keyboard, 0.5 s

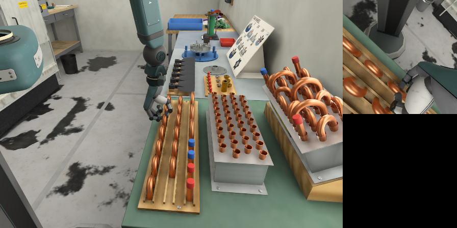R -23 445 680, 60 80 -6, -80 60 7, 2, tips 18 34 106, 19 57 108, 6 44 68. Base. Camera 468, 0 53 85, 100 1 0

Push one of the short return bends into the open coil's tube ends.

> d31 r63 w5 x2 middle 0 0 -3
